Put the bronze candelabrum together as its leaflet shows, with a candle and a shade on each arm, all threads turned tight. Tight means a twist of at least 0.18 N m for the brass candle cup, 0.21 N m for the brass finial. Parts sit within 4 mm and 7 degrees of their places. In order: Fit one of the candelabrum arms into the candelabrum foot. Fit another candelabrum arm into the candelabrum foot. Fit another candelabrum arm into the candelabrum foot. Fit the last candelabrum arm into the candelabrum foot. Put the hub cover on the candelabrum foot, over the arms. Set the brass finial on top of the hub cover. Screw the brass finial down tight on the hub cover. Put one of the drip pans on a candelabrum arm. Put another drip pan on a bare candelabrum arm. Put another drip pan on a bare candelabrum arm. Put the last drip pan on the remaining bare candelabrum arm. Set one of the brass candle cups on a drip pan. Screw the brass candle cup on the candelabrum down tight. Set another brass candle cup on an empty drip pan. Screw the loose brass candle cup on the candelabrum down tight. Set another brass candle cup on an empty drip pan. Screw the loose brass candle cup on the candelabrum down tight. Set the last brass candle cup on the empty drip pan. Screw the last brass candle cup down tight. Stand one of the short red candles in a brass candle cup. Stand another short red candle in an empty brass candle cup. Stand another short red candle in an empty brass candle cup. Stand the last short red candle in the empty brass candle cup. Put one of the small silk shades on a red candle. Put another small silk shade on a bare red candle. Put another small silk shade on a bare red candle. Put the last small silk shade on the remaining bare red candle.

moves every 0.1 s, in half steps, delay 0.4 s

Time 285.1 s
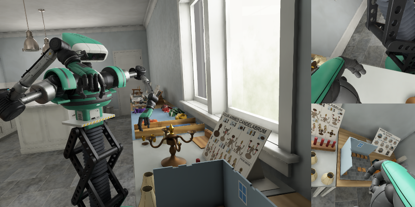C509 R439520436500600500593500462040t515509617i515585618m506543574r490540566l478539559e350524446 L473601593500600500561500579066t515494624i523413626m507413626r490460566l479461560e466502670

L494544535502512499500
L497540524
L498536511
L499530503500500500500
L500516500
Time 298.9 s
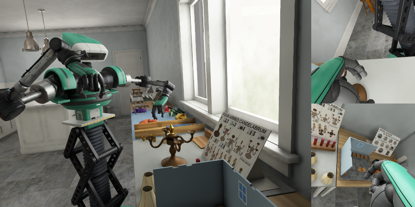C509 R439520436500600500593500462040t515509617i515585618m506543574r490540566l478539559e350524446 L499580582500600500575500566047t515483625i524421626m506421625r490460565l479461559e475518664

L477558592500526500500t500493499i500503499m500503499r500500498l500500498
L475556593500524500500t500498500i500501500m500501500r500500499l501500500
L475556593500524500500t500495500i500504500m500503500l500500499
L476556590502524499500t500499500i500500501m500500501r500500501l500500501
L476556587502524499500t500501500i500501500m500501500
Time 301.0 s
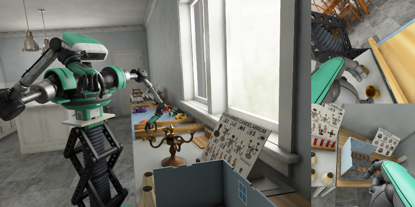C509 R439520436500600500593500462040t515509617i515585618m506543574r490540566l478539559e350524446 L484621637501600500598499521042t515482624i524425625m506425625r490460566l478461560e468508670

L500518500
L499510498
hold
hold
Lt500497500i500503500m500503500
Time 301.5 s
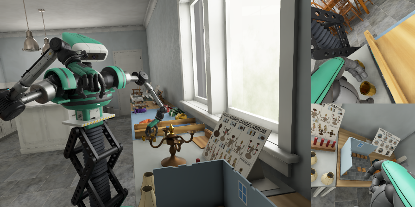C509 R439520436500600500593500462040t515509617i515585618m506543574r490540566l478539559e350524446 L484628637500600500598500521042t515482624i524425625m506425625r490460566l478461560e469514669

Lt500492500i500508500m500509500
Lt500498500i500503500m500502500
Lt500494499i500503499m500503499r500500499l501500499
Lt500499500i500502500m500503500r500500501l501500500
Lt500497500i500504500m500505500
Lt500497500m500504500
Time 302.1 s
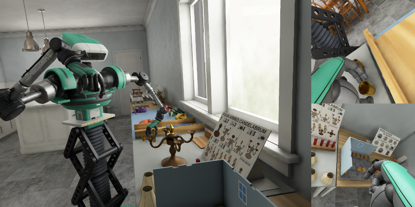C509 R439520436500600500593500462040t515509617i515585618m506543574r490540566l478539559e350524446 L484629637500600500598500521031t515477624i524430625m506430625r490460566l478461560e469515669

Lt500496500i500504500m500503500
Lt500501500i500501500m501500500r500500499
Lt501495499i499502499m500503499l500500499
Lt501489497i499504499m500505498r500500497l500500497
Lt501485496i499506498m499506497r500500497
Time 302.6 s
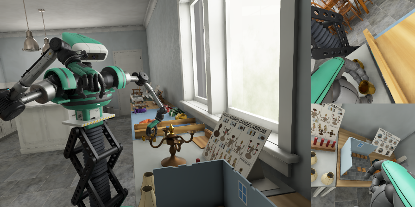C509 R439520436500600500593500462040t515509617i515585618m506543574r490540566l478539559e350524446 L484629637501600500598499521025t515474624i524434625m506435625r490460567l479461560e469515669

Lr500500497l501500497
Lt501486497i499508498m500507498r500500497
Lr500500497l501499498
Lt501486496r500500497l500500498
Lr500500497l500500498
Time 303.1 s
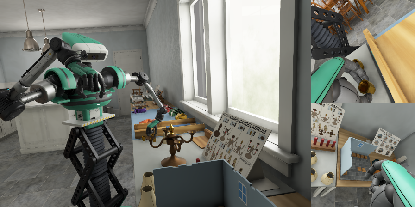C509 R439520436500600500593500462040t515509617i515585618m506543574r490540566l478539559e350524446 L484629637500600500598499521022t515472624i523434625m506436624r490460563l479461557e469515669

L501496502t501487496l500500498
L500482500m499506498r500499498l500499498
L500464500t501488497i499507498
L500444500r500499498l500499499
L500430500r499499499l500499499
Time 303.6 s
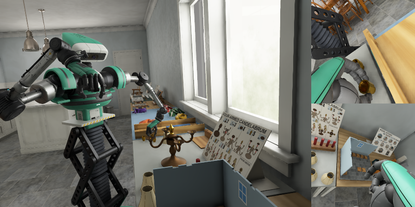C509 R439520436500600500593500462040t515509617i515585618m506543574r490540566l478539559e350524446 L484628637500600500598500521021t515472624i523434625m507436625r490460559l479460553e469515669

L500428500e479450512
L499434498e479458509
L500452500t500488497r500498499e486470504
L498472501e494480499
hold
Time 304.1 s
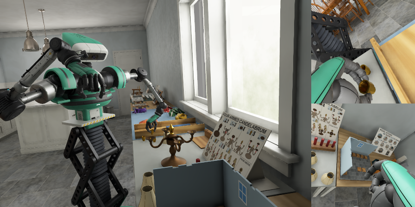C509 R439520436500600500593500462040t515509617i515585618m506543574r490540566l478539559e350524446 L484614637501600500598499521021t515472624i523434625m506437625r490459557l478459551e466503671

hold
hold
hold
L500498500 B501499500
B506493500
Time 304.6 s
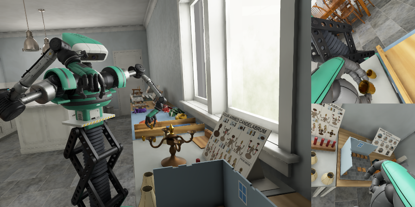C509 R439520436500600500593500462040t515509617i515585618m506543574r490540566l478539559e350524446 L484607637501600500598499521021t514472624i523435625m506437625r490457556l478459551e464498671

B515482500
L501498494501500502500 B525470500
L501496487 B532460500
B536456500
B535458500
B529465500
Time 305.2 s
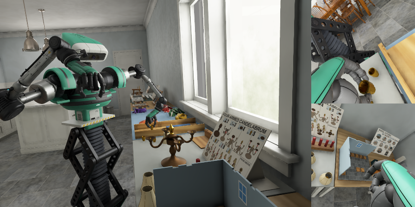C509 R440519431500600499593499462040t515509617i515585618m506543574r490540566l478539559e351524438 L485608630500600499598500521021t514472624i523435625m506437625r490457556l478459551e465498663

B519476500
B509489500
hold
hold
hold
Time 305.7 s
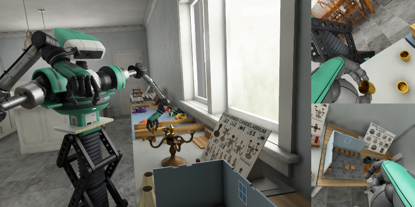C509 R443521401500600501593500462040t515509617i515585618m506543574r490540566l478539559e354524413 L488607602500600501598500521021t514472624i523435625m506437625r490457556l478459551e468499638

hold
hold
hold
hold
hold
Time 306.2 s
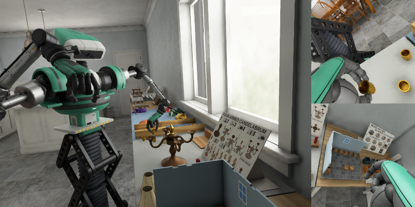C509 R443520403500600500593500462040t515509617i515585618m506543574r490540566l478539559e354524413 L488607603500600500598500521021t514472624i523435625m506437625r490457556l478459551e468499637

hold
hold
L505488482500496500500
L510476465500492500500
L517462446500490500500
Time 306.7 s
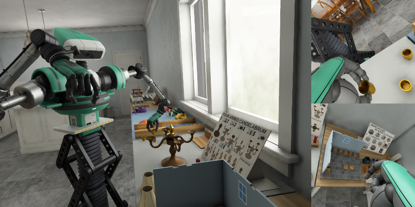C509 R443520403500600500593500462040t515509617i515585618m506543574r490540566l478539559e354524412 L488607603500600500598500521021t514472624i523435625m506437625r490457556l478459551e468499637

L523452432500486500500
L527442420500482500500
L528438412500482500500m501504498
L529438409500482500500
L527438410500480500500
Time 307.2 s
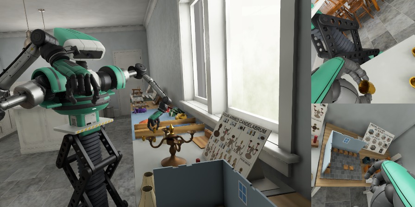C509 R443520402500600500593500462040t515509617i515585618m506543574r490540566l478539559e354524412 L492600593500600500596500528021t514472624i523435625m506437625r490457556l478459551e469499637

L527438410500480500500
L527436410500480500500
L530436411500480500500
L530438411498480501500t502487496m500506498
L529438409497482499500
